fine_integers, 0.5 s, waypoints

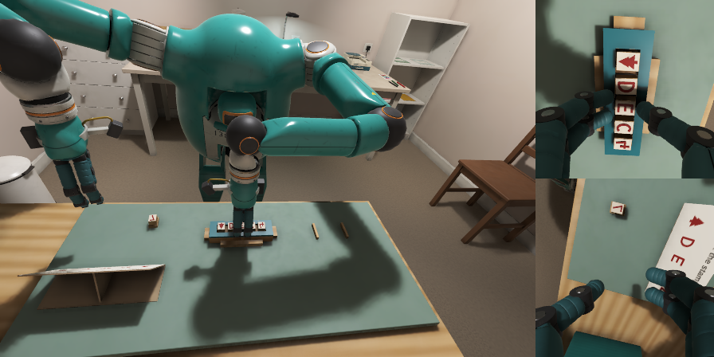R 432 -286 167, 0 0 -100, 94 35 0, 42, tips 0 -30 146, 12 30 146, -12 29 147. L 438 3 55, 1 0 -100, -100 2 -1, 23, tips 0 21 144, 12 -19 146, -12 -20 146. Base. Camera 810 -34 504, -76 17 -63, 14 98 11
43176,-28627,16674,17948,25762,46,4224,0,-3008,14558,1151,2957,14649,-1152,2895,14667,43843,275,5548,-21920,22372,-137,2328,0,2072,14414,1151,-1929,14572,-1152,-2003,14573,0,0,0

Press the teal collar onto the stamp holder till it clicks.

43323,-28682,16685,17956,25770,45,4252,0,-3000,14560,1151,2956,14642,-1152,2861,14681,43809,479,5581,-21906,22370,-51,7871,0,5037,14551,1151,-4821,14594,-1152,-4759,14597,-12,-19,-3
